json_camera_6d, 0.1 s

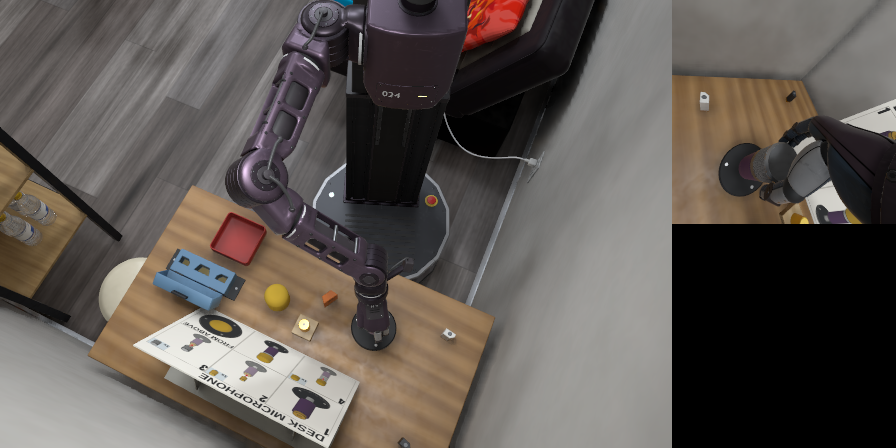R 87 194 1151, -2 14 99, 15 98 -14, 54, tips 13 6 105, 21 72 105, 6 73 105, -9 35 49, -18 34 44. Base. Camera 2092, -2 -36 -93
{"arm": {"position": [0.087, 0.194, 1.151], "rotation": [0.989, -0.144, 0.039, 0.148, 0.980, -0.136], "gripper": 0.054, "thumb": [0.013, 0.006, 0.105], "index": [0.021, 0.072, 0.105], "middle": [0.006, 0.073, 0.105], "ring": [-0.009, 0.035, 0.049], "little": [-0.018, 0.034, 0.044]}, "base": [0.000, 0.000, 0.000]}

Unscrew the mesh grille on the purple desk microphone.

{"arm": {"position": [0.087, 0.194, 1.152], "rotation": [0.934, 0.328, -0.144, -0.344, 0.933, -0.108], "gripper": 0.052, "thumb": [0.013, 0.006, 0.105], "index": [0.020, 0.072, 0.105], "middle": [0.005, 0.071, 0.105], "ring": [-0.009, 0.035, 0.052], "little": [-0.018, 0.033, 0.047]}, "base": [0.000, 0.000, 0.000]}
